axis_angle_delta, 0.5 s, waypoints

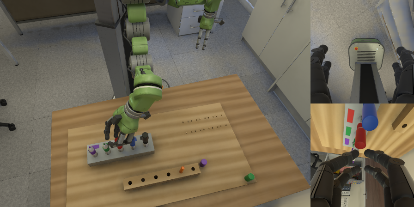R 152 -703 179, -40 -37 -84, 71 -70 -3, 9, tips 18 -13 146, 18 12 146, -18 12 146, -18 -12 146. L 384 58 79, 0 0 -100, 0 -100 0, 126, tips 18 74 147, 18 -74 147, -18 -74 147, -18 74 147. Base. Camera 354 -933 831, -13 53 -84, 96 26 2

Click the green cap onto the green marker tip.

right position: 19.1 1.5 0.5; rotation: -0.19 0.09 0.98 29.6; gripper: 3.5; thumb: 0.0 -1.2 0.0; index: 0.0 1.4 0.0; middle: 0.0 1.4 0.0; ring: 0.0 -1.4 0.0
left position: 0.0 0.2 0.0; rotation: -0.81 -0.56 -0.18 0.2
base: 0.0 0.0 0.0
